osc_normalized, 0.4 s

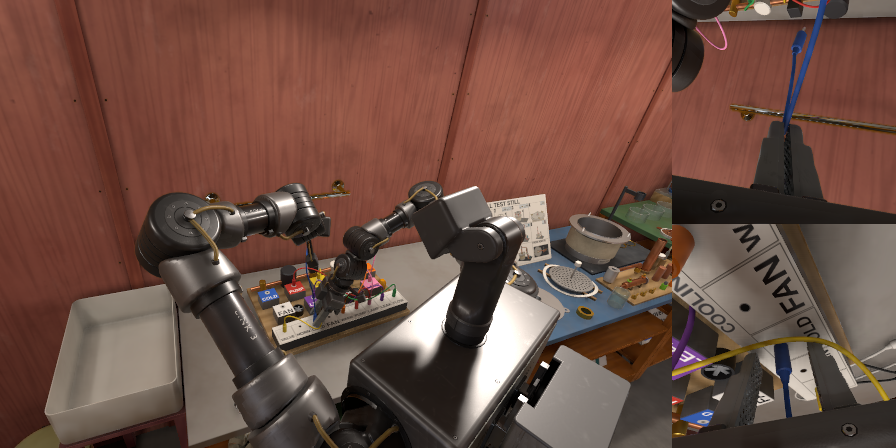R 518 -135 78, 25 37 -90, -83 55 0, 40. L 545 -117 399, 59 -60 -54, 72 70 0, 3. Camera -86 460 922, 58 -63 -51, -70 -71 7

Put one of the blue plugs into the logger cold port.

[-0.003, -0.003, 0.000, 0.000, 0.000, -0.001, 0.27, -0.002, -0.003, 0.000, 0.000, 0.000, -0.001, 1.00]
